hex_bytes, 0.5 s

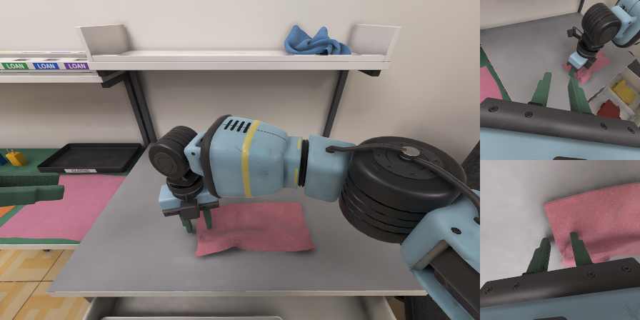R -97 397 287, 6 100 1, 98 -6 17, 35. L -284 205 216, 61 51 61, 71 -1 -70, 30. Base. Head 0 36. Camera 537, 0 59 81, 100 0 0

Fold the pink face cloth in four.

7FE7F6870800800800AF3800800800800800800BA3800800800800800
